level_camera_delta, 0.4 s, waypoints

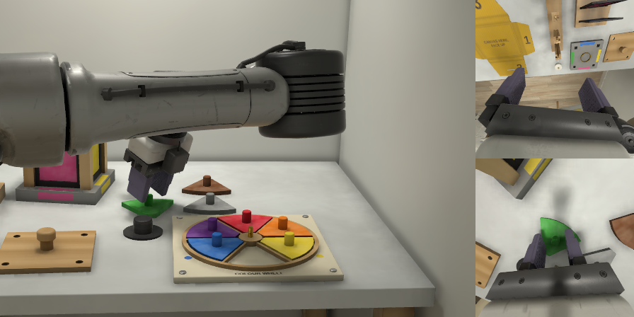R -135 381 1125, -26 94 21, 63 0 78, 36. L -564 131 972, 2 100 1, 98 -1 -18, 94. Camera 420, 1 28 96, 100 -3 0

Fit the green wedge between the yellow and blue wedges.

R497513502500499500490 L500500500
